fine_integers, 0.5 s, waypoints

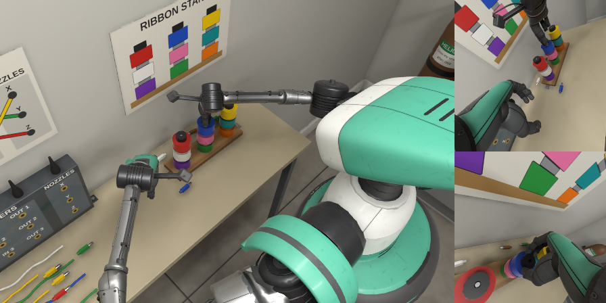R 542 -94 162, 1 1 -100, 68 -73 0, 26, tips 15 26 124, 24 67 125, 6 67 125, -10 43 56, -22 42 51. L 452 184 188, 1 0 -100, -76 65 -1, 47, tips 15 -16 124, 24 -77 125, 6 -78 126, -10 -41 66, -21 -39 59. Base. Camera -38 485 1081, 39 -46 -80, -71 -70 7
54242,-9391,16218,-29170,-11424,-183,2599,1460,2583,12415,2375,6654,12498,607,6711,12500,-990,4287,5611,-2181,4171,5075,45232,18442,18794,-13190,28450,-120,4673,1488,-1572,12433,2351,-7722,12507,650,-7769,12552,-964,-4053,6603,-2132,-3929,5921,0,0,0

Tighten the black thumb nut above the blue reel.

54106,-9396,16220,-22447,-21930,7,3548,1507,2082,12418,2369,7241,12514,601,7300,12519,-985,4090,5714,-2136,4150,5098,45179,18387,18819,-13187,28447,-121,4647,1557,-1570,12450,2353,-7705,12506,647,-7712,12525,-965,-4057,6618,-2099,-3903,5887,9,10,5
